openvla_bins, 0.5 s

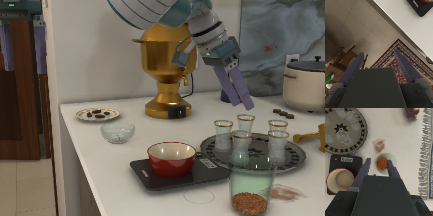R 166 -13 775, 46 83 32, 35 17 -92, 42. L -295 -89 789, -1 96 27, 91 12 -40, 80. Camera 419, 1 -96 -27

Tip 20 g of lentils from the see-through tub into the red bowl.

128 162 137 128 128 128 134 128 162 137 128 128 128 255
